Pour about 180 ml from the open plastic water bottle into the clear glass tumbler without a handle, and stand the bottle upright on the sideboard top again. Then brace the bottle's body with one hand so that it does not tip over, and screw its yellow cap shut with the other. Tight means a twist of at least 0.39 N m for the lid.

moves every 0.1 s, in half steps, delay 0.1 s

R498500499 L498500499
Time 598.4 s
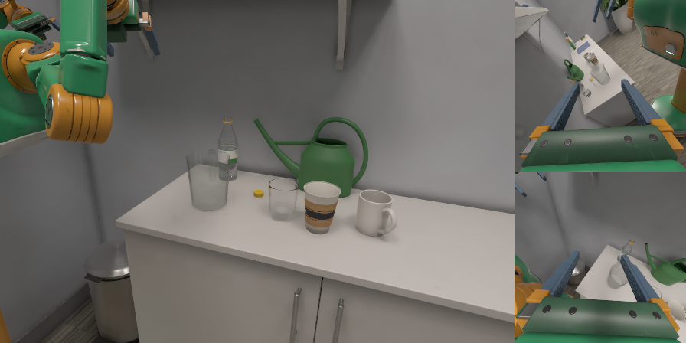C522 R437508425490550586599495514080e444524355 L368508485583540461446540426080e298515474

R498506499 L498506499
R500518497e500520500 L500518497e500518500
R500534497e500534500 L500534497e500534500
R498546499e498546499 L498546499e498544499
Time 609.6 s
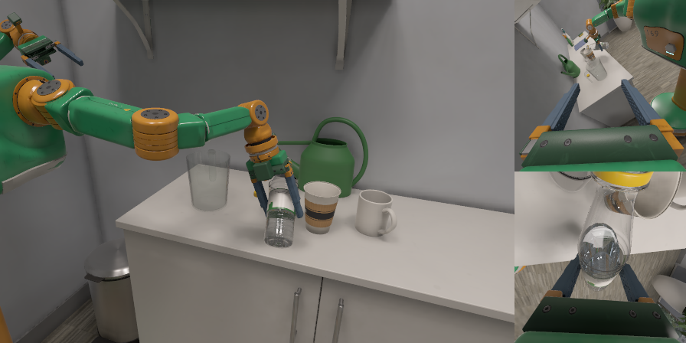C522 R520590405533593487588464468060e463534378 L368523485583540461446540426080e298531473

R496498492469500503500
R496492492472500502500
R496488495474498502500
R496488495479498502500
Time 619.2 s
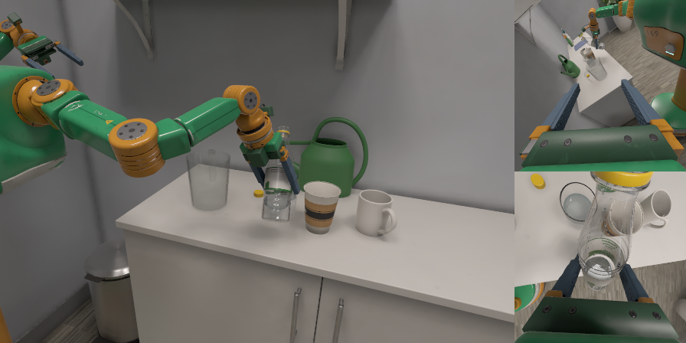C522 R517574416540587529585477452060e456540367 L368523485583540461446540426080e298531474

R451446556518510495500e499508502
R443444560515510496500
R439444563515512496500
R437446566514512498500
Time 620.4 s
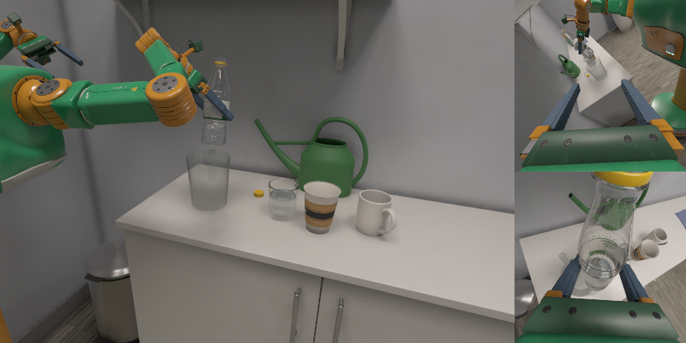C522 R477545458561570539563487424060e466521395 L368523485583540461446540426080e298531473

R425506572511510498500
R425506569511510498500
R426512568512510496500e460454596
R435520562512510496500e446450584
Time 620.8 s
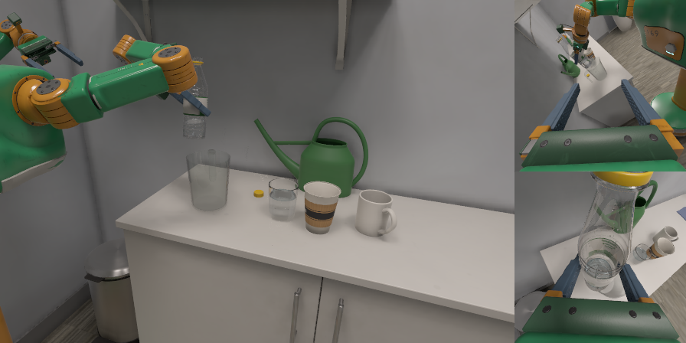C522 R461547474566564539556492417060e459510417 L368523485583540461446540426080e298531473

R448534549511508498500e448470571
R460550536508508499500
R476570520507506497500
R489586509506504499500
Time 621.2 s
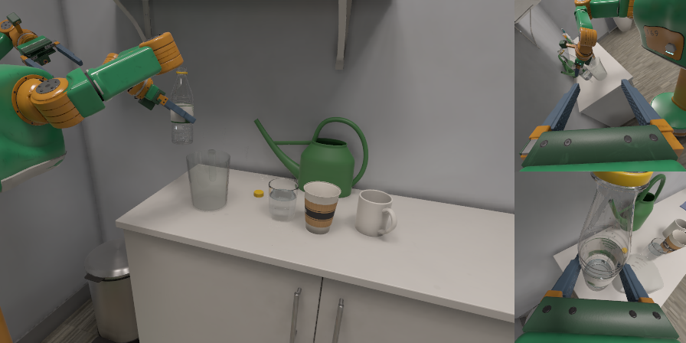C522 R452558483571560538550496413060e450509431 L368523485583540461446540426080e297531473

R494594501506504499500
R498596496506504499500
R498588496503504500500e486548527
R499576494e486538520
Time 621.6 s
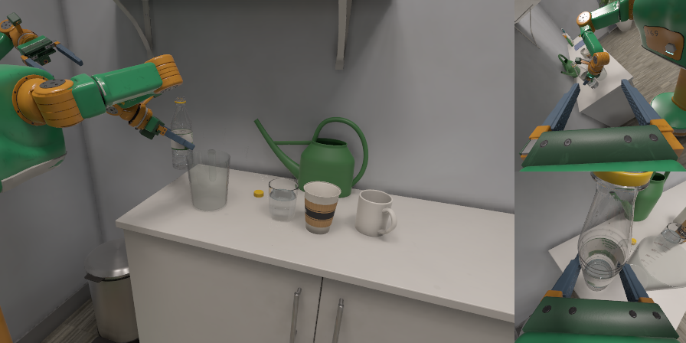C522 R452578484573557538546499411060e447521439 L368523485583540461446540426080e297531473

R499560494502500501500
R500544497
R500528497
R500516497
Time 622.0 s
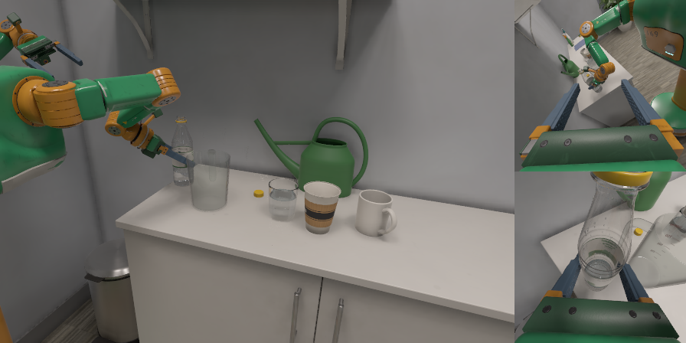C522 R452589484573557538546500411060e446527441 L368523485583540461446540426080e298531473

R500506497
hold
hold
hold
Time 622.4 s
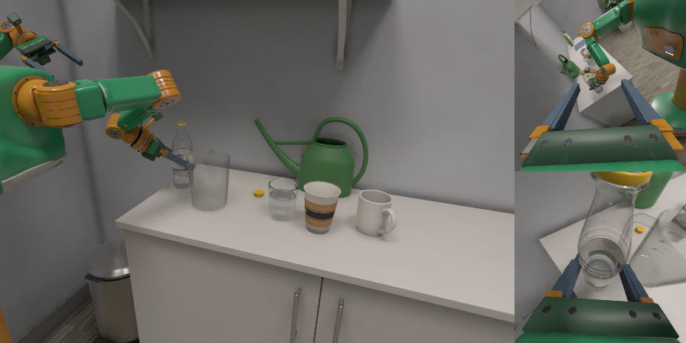C522 R452590483572557538546500411060e446528441 L368523485583540461446540426080e298531473

hold
hold
R502500497
hold
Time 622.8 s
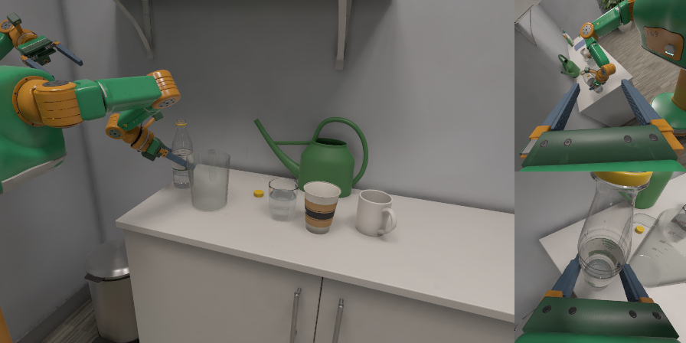C522 R452590483572557538546500411060e446528441 L368523485583540461446540426080e298531473

hold
hold
R501500498
R501504498
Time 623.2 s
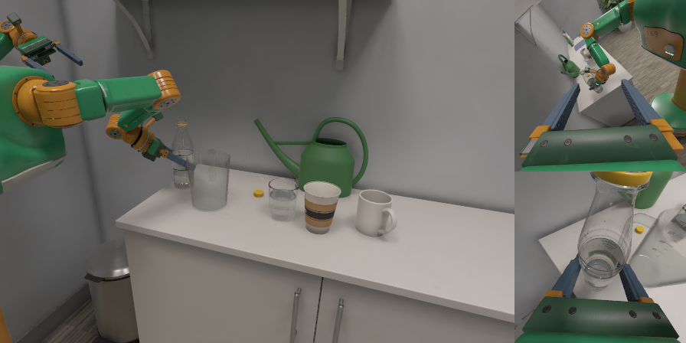C522 R452590483573557538546500411060e446528441 L368523485583540461446540426080e298531473

R500508497
R500508497
R500508497
R500508497500500500500
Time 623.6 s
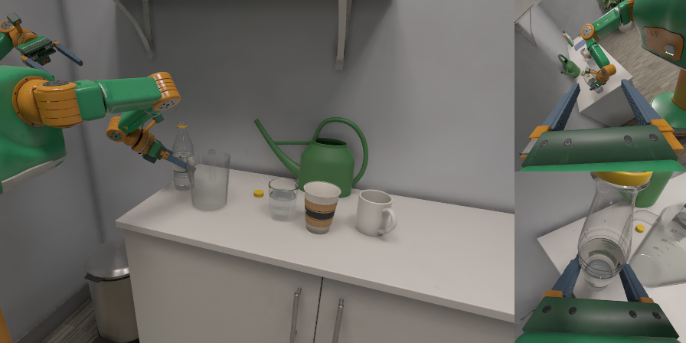C522 R452592483573557538546500411060e446529441 L368523485583540461446540426080e298531473

R500498497
hold
R503500500
hold
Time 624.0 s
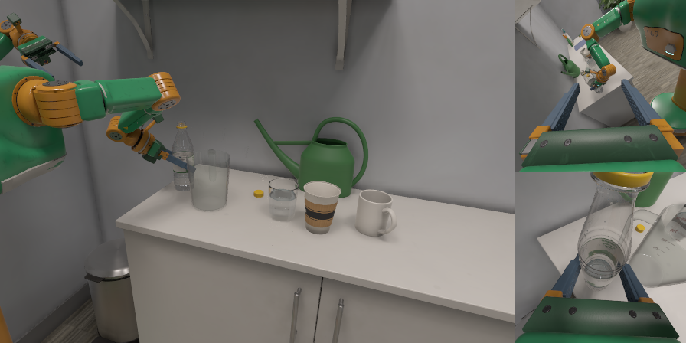C522 R452592483573557538546500411060e446529441 L368524485583540461446540426080e298531473

hold
hold
R498500499500500500520
hold
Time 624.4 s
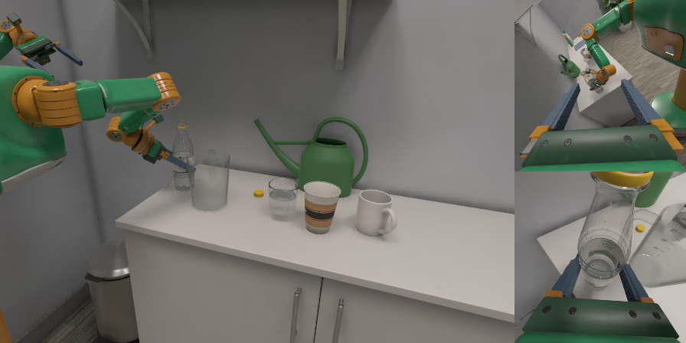C522 R452592483573557538546500411068e445529441 L368523485583540461446540426080e298531473

hold
hold
R501498498
R501488498
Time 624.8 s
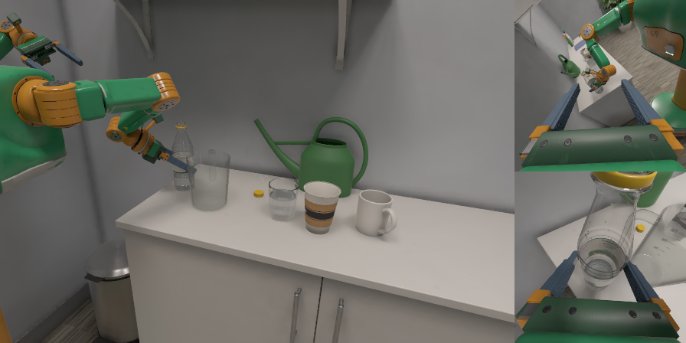C522 R452591484573557538546500411080e445529441 L368523485583540461446540426080e298531473

R500474497
R501456496
R503438500 L502500497
R506422502498502503500 L509506497499498502500
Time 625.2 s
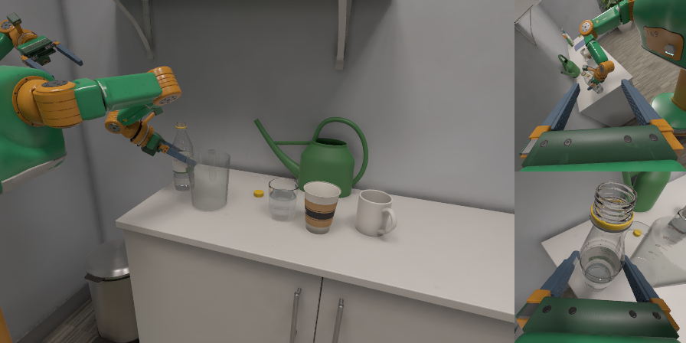C522 R452582483572558538547500412080e447523439 L368523485583540461446540426080e298531473

R510408502495502507500 L518514495497494500500
R514404505495500511500 L533522494494490501500
R518406505492500514500 L546532493492486501500
R525420506491496516500 L562542492487482501500
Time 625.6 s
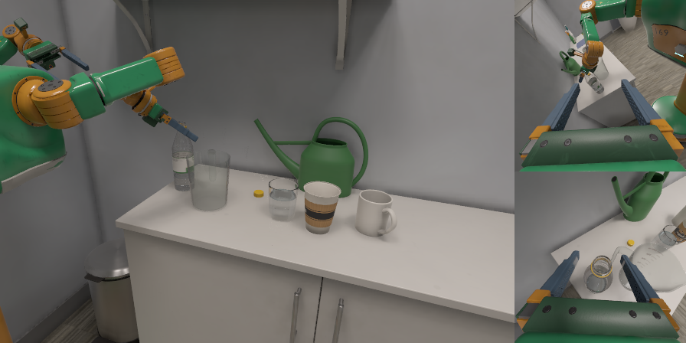C522 R454561484567566535547500411080e452512430 L375528484585539465451536421080e297534473

R528438505490492518500 L573550493484478501500
R536464498487486515500 L581554493483476503500
R543486491486480512500 L582558491483476503500
R551508482488474511500e532514447 L581558493485474504500
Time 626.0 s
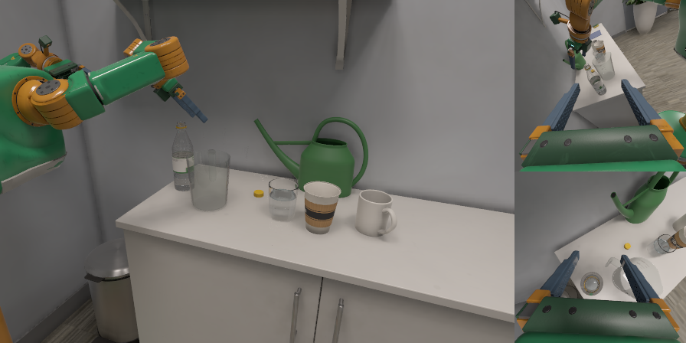C522 R462553485554577534556497417080e457510421 L392541483590537475465525410080e300540473

R559524475489470509500e534522438 L582558494485474504500
R565532470490468508500 L581558493483474503500
R572536467487468508500 L581558493483474503500
R577536463487470508500 L578556493486474502500
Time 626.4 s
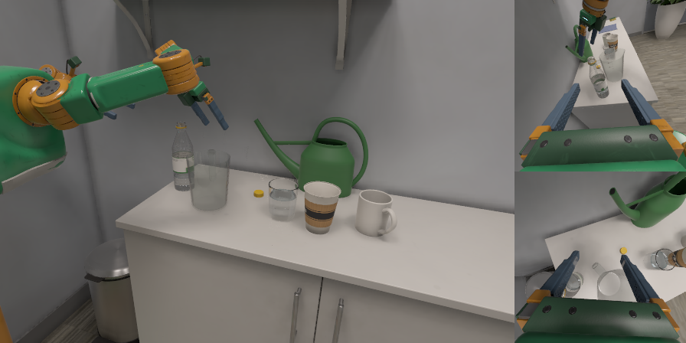C522 R476560479538584538575496434080e464516407 L411554482592537487482512402080e308545476

R577536463488470506500 L571554496486476502500
R574538464488468506500 L559546495487480501500
R571542464485468507500 L548536494490484500500
R565548467485470507500 L534526497492486501500
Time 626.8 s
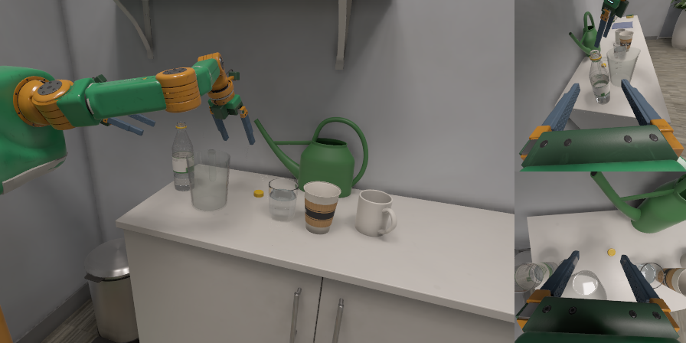C522 R493569472522590538589497455080e466522401 L425564480593537497496502400080e319549477

R555554470487470505500 L520516499
R542552475489474505500 L507508500499496502500
R527544482491480503500 L500502497500498500500
R515532489493486503500
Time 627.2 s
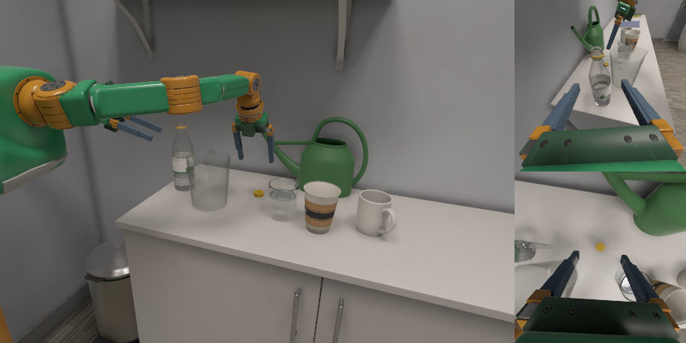C522 R503580467509594534597500475080e465525407 L429566480593538500500500400080e322551476

R507522493494490501500
hold
R497502498
R497500498
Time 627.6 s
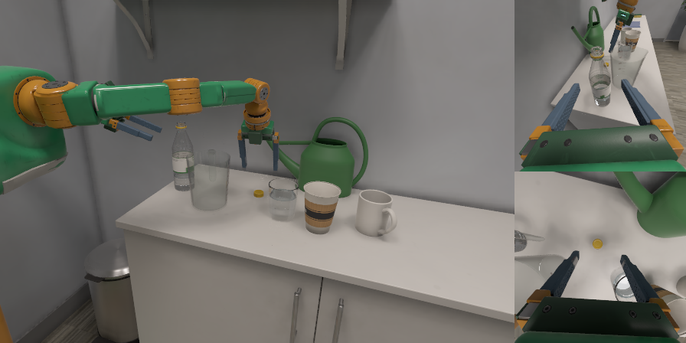C522 R505583466507595532598500479080e465526410 L428566480593538500500500400080e322551476

hold
hold
hold
hold
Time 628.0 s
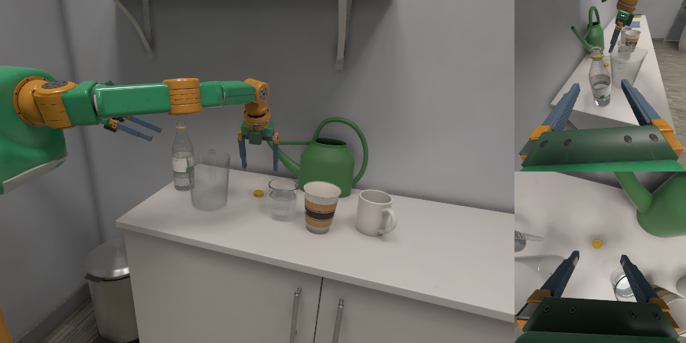C522 R505583466507595532598500479080e465526410 L428566480593538500500500400080e322551476

R494498498
R492498497 L497500498
R494498498
hold
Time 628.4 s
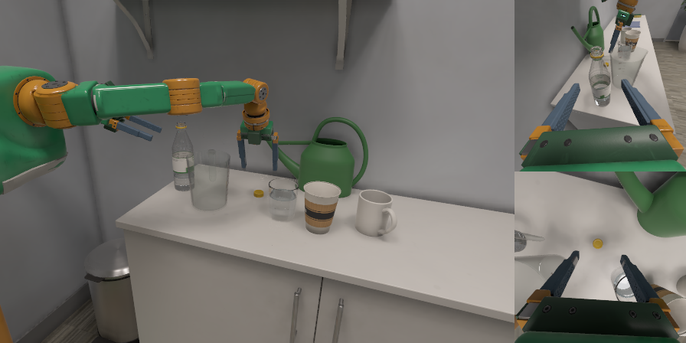C522 R504583466507595532598500479080e465526409 L428566480593538500500500400080e322551476

L497498498
hold
R497504498 L497504498
R497516498e499516504 L497518498e502516501
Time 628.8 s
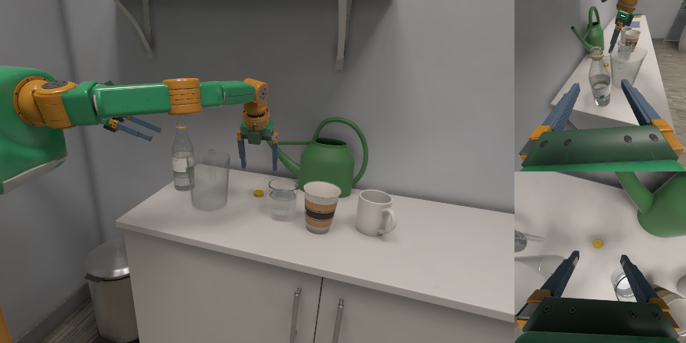C522 R504584466507595532598500479080e465526410 L428567480593538500500500400080e322551476

R497532498e499532504 L498534499e502532501
R497540498e499540504 L498540499e502538501
R496536499e499540504 L498536499e502538501
R496524499e499530504 L497526498e502528501
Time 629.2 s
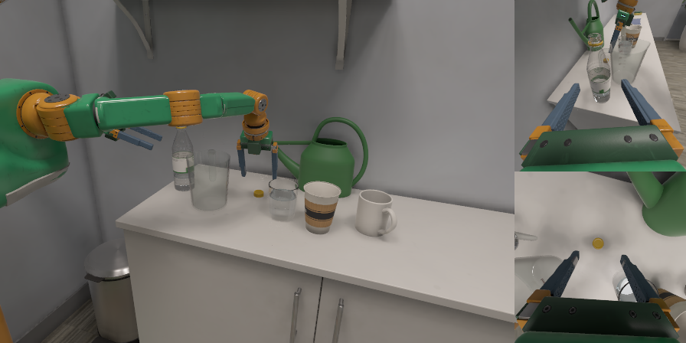C522 R504592466507595532598500479080e465534410 L428575480593538500500500400080e322559476

Le502512501
hold
hold
L498500499
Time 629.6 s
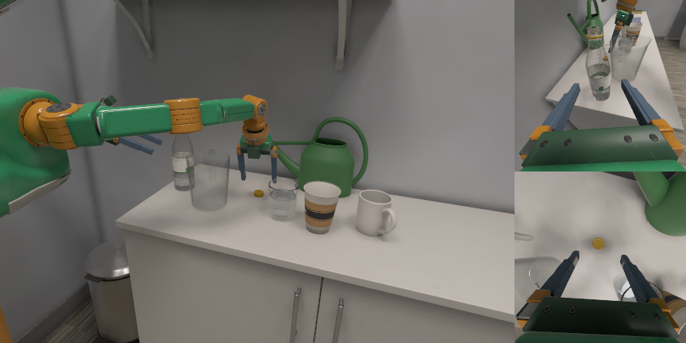C522 R504593466507595532598500479080e465535410 L428576480593538500500500400080e322561476

R497500498
R497502498500500500472 L500500500
R496508502 L506504499
R497516508503500500500 L514510498
